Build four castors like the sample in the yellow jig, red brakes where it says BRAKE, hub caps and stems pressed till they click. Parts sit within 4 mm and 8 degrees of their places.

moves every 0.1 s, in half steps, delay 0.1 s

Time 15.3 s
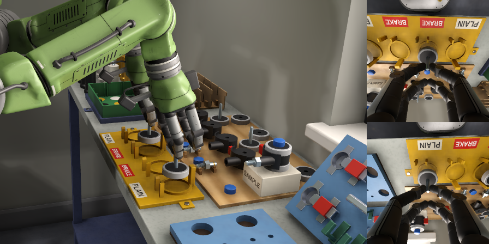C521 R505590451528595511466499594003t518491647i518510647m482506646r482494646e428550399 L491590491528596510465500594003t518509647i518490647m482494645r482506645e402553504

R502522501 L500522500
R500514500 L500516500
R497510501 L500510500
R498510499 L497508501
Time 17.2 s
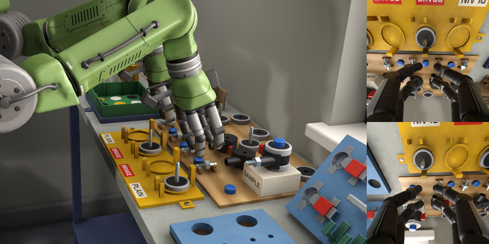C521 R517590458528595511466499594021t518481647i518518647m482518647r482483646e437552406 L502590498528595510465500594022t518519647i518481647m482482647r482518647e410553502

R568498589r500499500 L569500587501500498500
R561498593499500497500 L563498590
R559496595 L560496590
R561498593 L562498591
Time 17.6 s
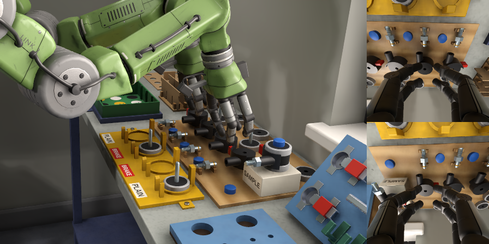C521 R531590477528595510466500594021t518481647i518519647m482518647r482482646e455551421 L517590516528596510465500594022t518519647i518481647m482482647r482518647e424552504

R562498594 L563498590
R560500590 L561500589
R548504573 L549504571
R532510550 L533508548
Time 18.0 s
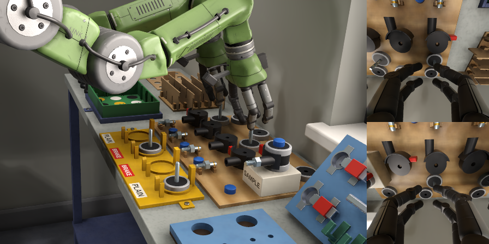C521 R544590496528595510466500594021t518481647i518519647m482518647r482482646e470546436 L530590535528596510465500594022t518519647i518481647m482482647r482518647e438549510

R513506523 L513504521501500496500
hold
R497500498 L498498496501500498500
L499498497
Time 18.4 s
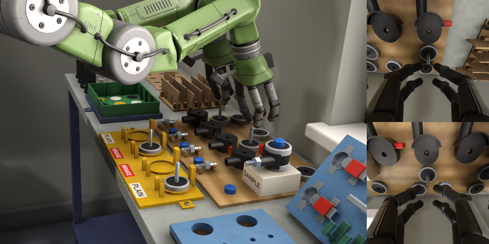C521 R547591501529595510466500594021t518481647i518519647m482518647r482482646e474544441 L533591539529595510465501594022t518519647i518481647m482482647r482518647e442548512

R498504499t500503500i500497500m500497500r500502500 L500504500t500496500i500504500m500503500r500497500
R498520499t500506500i500495500m500495500r500504500 L498520499t500494500i500506500m500505500r500495500
R497536501i500495500m500495500 L498534499t500494500i500506500m500505500r500495500
R497530501t500506500i500495500m500495500r500505500 L497528498t500494500i500506500m500505500r500495500
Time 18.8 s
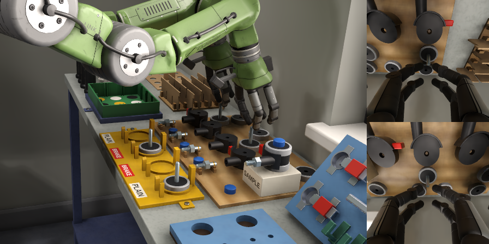C521 R547594501529595510466500594015t518485647i518516647m482515647r482484646e474544441 L533594539529595510465500594014t518514647i518485647m482485647r482515647e442548512

R497512501t500505500i500495500m500494500r500505500 L498510499t500494500i500506500m500505500r500495500
Rt500505500i500495500 Lt500494500i500506500m500505500r500495500
Rt500506500i500494500m500494500r500505500 Lt500499500i500502500m500506500r500494500
Rt500500499i500499499m500494499r500505500 Lt500500499i500501499m500506500r500494500
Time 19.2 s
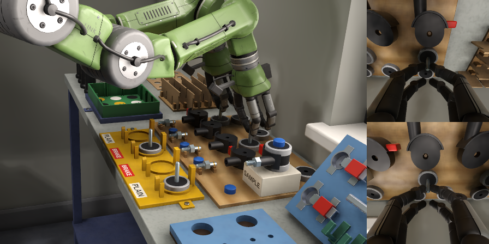C521 R547597501529595511466500594006t518490647i518512647m482509647r482489646e474545441 L533596539529595511465500594005t518510648i518489648m482490647r482510647e441549512

Rt500500499m500495500r500505500 L498500499t500496498i500506498m500502499r500498499
Rr500505500 Lt500491497i500511496m500506497r500494497
Rt500506498i500493498m500496498r500504498 Lt500489496i500514494m500509495r500491495
Rt500510497i500488496m500491495r500508495
Ri500487496m500490495r500509495 Lt500491496
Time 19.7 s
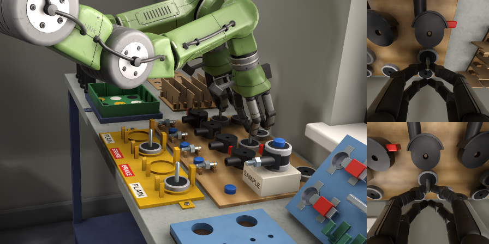C521 R547597501529595511466500594006t518490647i518512647m482506647r482493647e474545441 L533597539529595510465500594003t518509647i518489648m482494646r482506646e441549512

R499494497i500487495m500491495 L498496499
R499478497e502500501 L498478499e504486501
R497456498 L497456498
R489430495 L490430493
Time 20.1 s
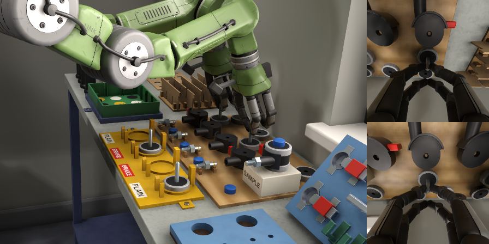C521 R547595501529595511466500594003t518491647i518511647m482505646r482493646e474546441 L533595539529595510465500594003t518509647i518490647m482494646r482506646e441548512

R476418486 L477416487
R451434470 L451434472
R427464454 L426462456
R411488446 L412486448
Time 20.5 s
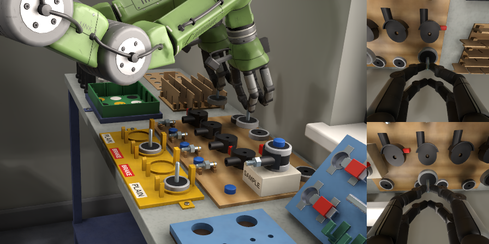C521 R543581498529595511466500594003t518491647i518511647m482505646r482493646e471544439 L528581537530595511465500594003t518509647i518490647m482494646r482506646e438546511

R410496445 L410494447
R410500445 L410500447
R411502446 L410502447
R411502446 L409502449
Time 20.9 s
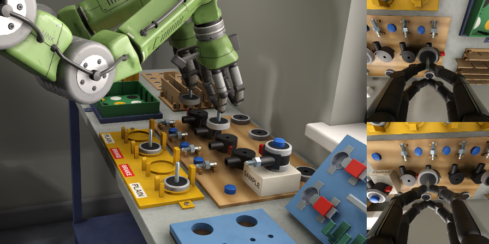C521 R525579487530595511466500594003t518491647i518511647m482505646r482493646e458549427 L510579526530595511465500594003t518509647i518490647m482494646r482506646e421549506

R411502446 L407502448
R410504445 L408502446
R415510448 L413508450
R437522461 L437522465
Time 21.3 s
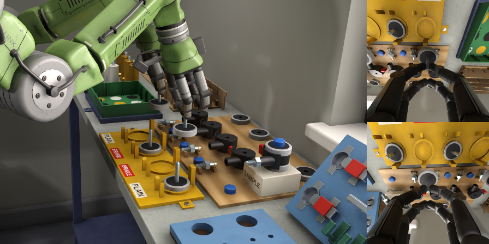C521 R506580476529595511465500594003t518491647i518511647m482505646r482493646e445551413 L492579515530595511465500594003t518509647i518490647m482494646r482506646e402550502

R464532478 L463532480
R486524493 L487524491
R497510498 L497510498
hold
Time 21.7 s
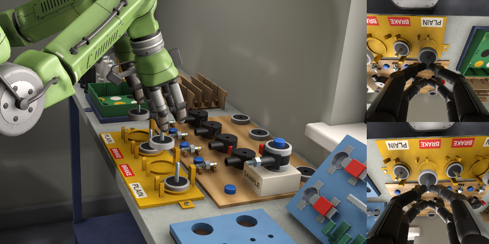C521 R497584471529595511466500594003t518491647i518511647m482505646r482493646e439553405 L483584510529595511465500594003t518509647i518490647m482494646r482506646e392551503

hold
R497510498 L497508501499500502500
R495520497501500498500 L499520502498500503500
R497532498 L499532502
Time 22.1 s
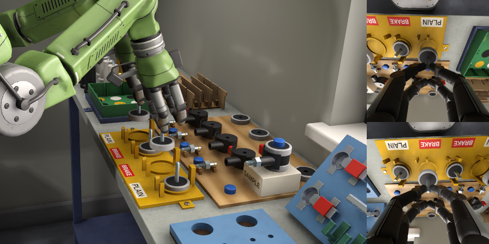C521 R498585471529595511466500594003t518491647i518511647m482505646r482493646e439553405 L483585510529595510465500594003t518509647i518490647m482494646r482506646e392551503

R500536500501500498500 L502538501
R503536502 L503538499
R503530502 L502530501
R500522500 L500520500
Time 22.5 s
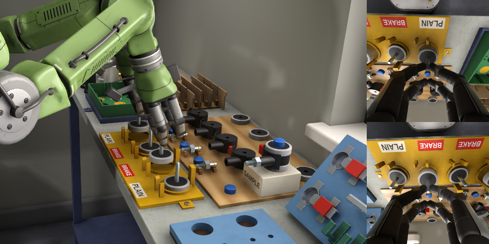C521 R498593471530595511466500594003t518491647i518511647m482505646r482493646e437555403 L483593511528596510465501594003t518509647i518490647m482494646r482506646e392553502

R498514499 L500514500
R498510499 L500510500
R498510499 L498510499
hold
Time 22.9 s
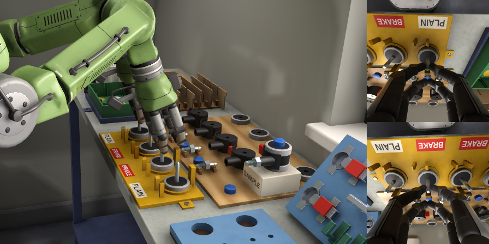C521 R498596471530595511466500594003t518491647i518511647m482505646r482493646e437556402 L484596511528596510465501594003t518509647i518490647m482494646r482506646e391553502

L498502499
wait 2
Rt500506497i500491496m500493497r500506497 Lt500493497i500510496m500506497r500494497
R500500500t500502499i500497499m500498499r500502499 L500500500t500498499i500503499m500502499r500498499
Rt500499500i500501500m500501500r500499500 Lt500501500i500499500m500499500r500501500
Rt500499500i500501500r500499500 L500498500t500501500i500499500m500499500r500501500
R500498500t500498500i500502500m500502500r500498500 Lt500502500i500498500m500498500r500502500
R502496501t500498500i500502500m500502500r500498500 L500496500t500502500i500498500m500498500r500502500
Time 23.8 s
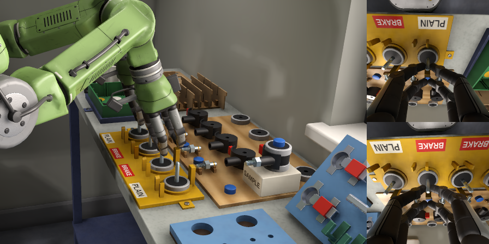C521 R498597471530595511466500594006t518490647i518512647m482506646r482492646e437556402 L483597511528596510465501594006t518510647i518488648m482493646r482507646e391554502

R509486504t500494500i500506500m500507500r500494500 L505482503t500506499i500495499m500494500r500506500
R523478508499500502500t500490499i500510499m500513500r500489500 L513468509499500502500t500510499i500491499m500488500r500512500
R549480520497500508500t500486499i500514499m500518500r500484500 L539470524498500506500t500514499i500486499m500484500r500516500
R574488533495500511500t500484500i500517500m500520501r500481501 L566480542498500511500t500516500i500483500m500481501r500519501
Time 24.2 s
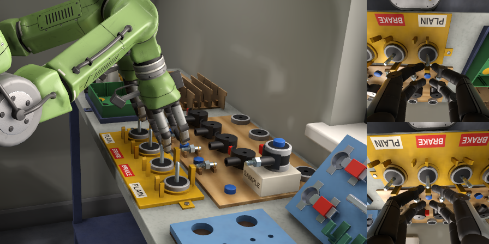C521 R500594472529595511466500594017t518484647i518517647m482512646r482487646e438556405 L485593512527596509465501594016t518516647i518484647m482488646r482512646e393553502

R588494537496500514500t500483500i500518500m500520500r500480500 L581490552497500512500t500517500i500482500m500480501r500520501
R590498538496500514500t500487500m500515500r500485500 L583496553497500512500t500513500i500487500m500484500r500516500
R584498544495500511500 L582498550497500512500i500492500m500490500r500510500
R575498550495500511500 L579498550498500511500
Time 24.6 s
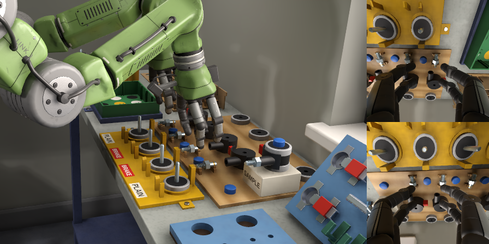C521 R516593479520598508466500594055t518465647i518536647m482534647r482465647e452554421 L500591521520598507465500594054t518535647i518465647m482466647r482534647e415552504

R565498560497500512500 L578500549496500509500
R555500565497500512500 L573508546496500509500
R538508554 L553518533498500506500
R522516536499500502500 L527528518
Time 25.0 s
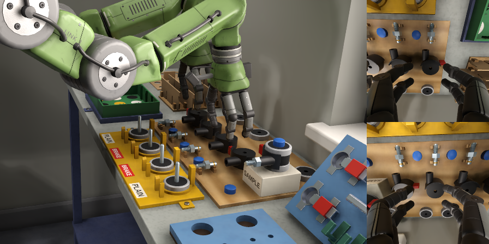C521 R531593491511599504466500594061t518462647i518538646m482538646r482462646e469547436 L516592532511599504465500594060t518538646i518462647m482462647r482538647e436547510

R504514515 L507522504500500500500
R498504503
hold
R498500499502500501500
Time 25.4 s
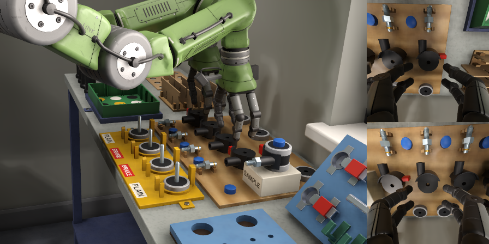C521 R534596496510599503466501594061t518462647i518538646m482538646r482462646e473546440 L520596534509600503466500594060t518538646i518462647m482462647r482538647e440547512

hold
hold
R498520499t500503500i500497500m500497500r500503500 L497520501t500497500i500503500m500503500r500497500
R496536499501498498500t500508500i500492500m500492500r500508500 L496536499t500492500i500509500m500508500r500492500
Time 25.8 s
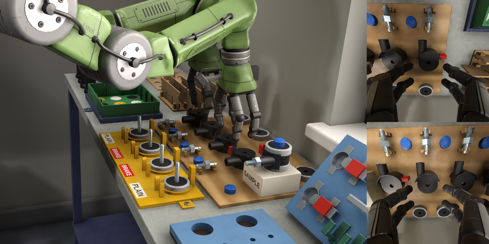C521 R534596496509599504466500594061t518462647i518538646m482538646r482462646e473546440 L520596534510599503466500594060t518538646i518462647m482462647r482538647e440547512

R496532499t500502500i500498500m500498500r500502500 L496530499t500499500i500502500m500502500r500498500
R498512499t500505499i500493499m500493499r500507499 L498512499t500495500i500508499m500508499r500492499
R499502497500500500500t500502500i500498500m500498500r500502500 Lt500497500i500503500m500504500r500496500
Rt500505500i500495500m500496500r500505500 L498500499t500495500i500505500m500505500r500495500
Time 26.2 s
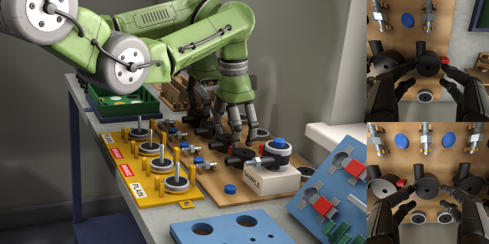C521 R534602496510599504465500594052t518466646i518534646m482533646r482466646e472548440 L520602534510599503466500594051t518534647i518467647m482466647r482534647e440549512

R498498499t500504501i500496501m500496501r500504501 Lt500495500i500504500m500504500r500496500
Rt500501500i500499500m500499500r500501500 Lt500497499i500505499m500504499r500496499
Rt500503499i500495499m500496499r500504499 Lt500495499i500509498m500507498r500493498
Rt500505498i500491498m500493498r500507498
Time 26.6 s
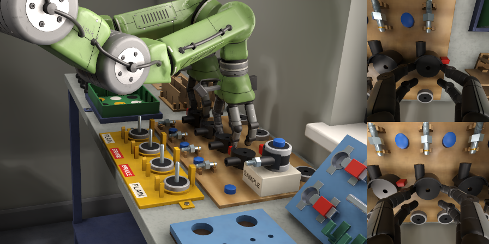C521 R534602496510599504465500594045t518470647i518531647m482529647r482471647e473547440 L520602534510599503466500594044t518530647i518470647m482472646r482528646e439549512

Ri500492498 L498494499t500493499i500510498m500506499r500494499
Rt500507499i500491498m500494499r500506499 L498478499
R498494499i500491498 L498462499m500503500r500497500
R498478499 L499468497
